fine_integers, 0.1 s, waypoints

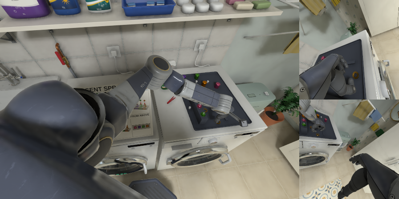R 344 -343 255, 0 0 -100, 100 0 0, 96, tips 15 -12 123, 21 106 124, 4 106 125, -13 107 122, -28 104 102. L 617 -29 44, -1 0 -100, -96 28 1, 21, tips 16 -22 107, 17 -72 108, 6 -44 74, -10 -40 66, -21 -39 60. Base. Head 39 52. Camera 92 45 675, 48 39 -79, 63 -78 0
34406,-34305,25457,-22201,-22186,5,9600,1497,-1206,12306,2110,10566,12424,396,10633,12532,-1253,10669,12162,-2814,10436,10222,61681,-2921,4385,18836,-25100,-108,2097,1646,-2162,10695,1672,-7160,10762,616,-4358,7422,-996,-4026,6582,-2113,-3903,5960,0,0,0,6808,9060

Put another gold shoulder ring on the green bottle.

34403,-34290,25471,-22209,-22200,9,9600,1492,-1200,12307,2113,10562,12425,393,10631,12533,-1256,10666,12164,-2816,10434,10224,61723,-3085,3607,18730,-25183,-20,2096,1643,-2168,10693,1670,-7165,10758,618,-4371,7368,-1004,-4044,6547,-2159,-3898,5963,-12,11,2,6768,9058
